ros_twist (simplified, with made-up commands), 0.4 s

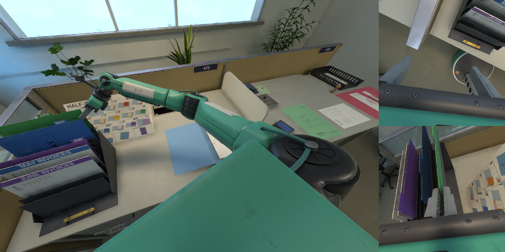R 725 134 305, 5 83 -56, 96 -20 -21, 8. L 481 538 433, 0 0 -100, 0 -100 0, 110. Base. Head -34 50. Camera 119 -40 719, 53 -36 -77, -56 -83 0

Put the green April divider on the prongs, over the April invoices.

right_twist: {linear: {x: 0.000, y: -0.001, z: -0.001}, angular: {x: 0.00, y: 0.00, z: 0.00}}
right_gripper: {position: 0.000}
left_twist: {linear: {x: 0.000, y: -0.001, z: 0.000}, angular: {x: 0.00, y: 0.00, z: 0.00}}
left_gripper: {position: 0.110}
cmd_vel: {linear: {x: 0.000, y: 0.000}, angular: {z: 0.000}}
head: {pan: 0.00, tilt: 0.00}
